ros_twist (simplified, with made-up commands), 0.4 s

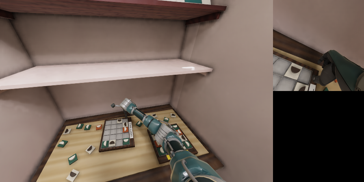R 683 -357 92, 1 1 -100, 81 -59 1, 27, tips 15 17 124, 15 76 126, 6 43 74, -10 40 66, -22 39 60. Base. Camera 127 -60 692, 70 -52 -49, -60 -80 0

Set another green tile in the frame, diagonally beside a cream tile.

twist: {linear: {x: 0.001, y: 0.001, z: 0.000}, angular: {x: 0.00, y: 0.00, z: 0.00}}
gripper: {position: 0.027}
thumb: {thumb_x: 0.000, thumb_y: 0.000, thumb_z: 0.000}
index: {index_x: 0.000, index_y: 0.000, index_z: 0.000}
middle: {middle_x: 0.000, middle_y: 0.000, middle_z: 0.000}
ring: {ring_x: 0.000, ring_y: 0.000, ring_z: 0.000}
little: {little_x: 0.000, little_y: 0.000, little_z: 0.000}
cmd_vel: {linear: {x: 0.006, y: -0.100}, angular: {z: 0.066}}
